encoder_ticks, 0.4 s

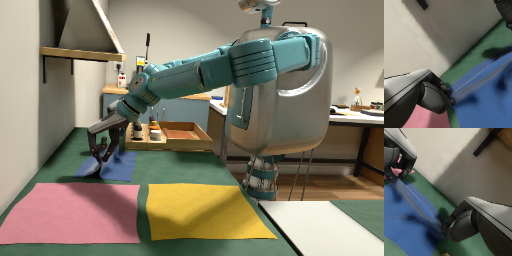R joints 77 4 -83 78 32 -81 80, 569 40 876, 1 4 -100, 100 -6 0, 0, tips 10 39 124, 18 46 124, 6 45 63. L joints 88 44 -101 89 50 -48 61, 606 227 854, -1 -3 -100, -100 7 0, 0, tips 17 -42 123, 18 -57 124, 7 -45 63. Torso joints 287. Base. Camera 567 1006 1131, -24 -94 -22, -97 23 9
2921,2095,1104,2940,2411,1131,2954,0,10,39,124,18,46,124,6,45,63,3047,2545,904,3060,2619,1505,2739,0,17,-42,123,18,-57,124,7,-45,63,287,0,0,2048

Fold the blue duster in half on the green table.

2947,2114,1107,3033,2436,1059,2988,0,17,59,117,21,28,115,6,45,63,3081,2611,901,3195,2599,1442,2794,0,17,-54,118,19,-42,118,7,-45,63,288,0,0,2048
